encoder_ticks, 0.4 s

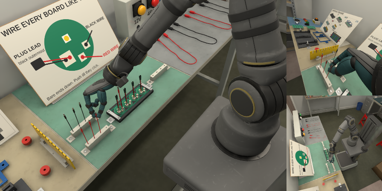R joints 21 22 33 126 74 26 -81, 413 199 117, -25 40 -88, 85 53 0, 0, tips 13 30 104, 14 44 105, 5 37 59. Torso joints 534. Base. Camera 18 404 635, 47 -49 -73, -75 -66 -4
2284,2297,2425,3486,2889,2339,1124,0,13,30,104,14,44,105,5,37,59,534,0,0,2048

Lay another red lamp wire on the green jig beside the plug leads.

2288,2202,2398,3483,2800,2420,1249,0,14,35,103,14,40,104,5,37,60,534,0,0,2048
